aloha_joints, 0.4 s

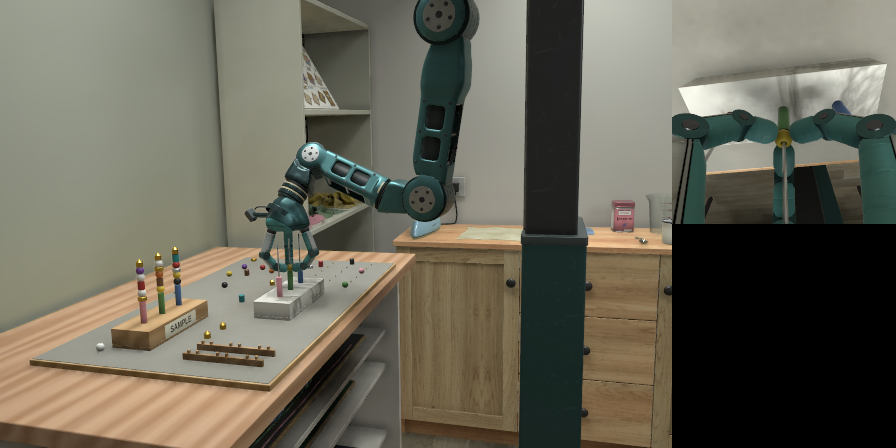R joints 7 1 113 34 -90 127, 413 22 87, 0 -1 -100, -60 -80 0, 13, tips 0 -15 136, 13 7 136, -13 7 136. Torso joints 813. Base. Camera -109 1277 405, 31 -94 -16, -95 -31 -3
[0.115, 0.010, 1.969, 0.585, -1.579, 2.221, 0.09, 0.000, -0.015, 0.136, 0.013, 0.007, 0.136, -0.013, 0.007, 0.136, 0.813, 0.000, 0.000, 0.000]

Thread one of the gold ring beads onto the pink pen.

[0.115, 0.009, 1.970, 0.585, -1.578, 2.221, 0.17, 0.000, -0.021, 0.136, 0.018, 0.011, 0.136, -0.017, 0.011, 0.136, 0.813, 0.000, 0.000, 0.000]
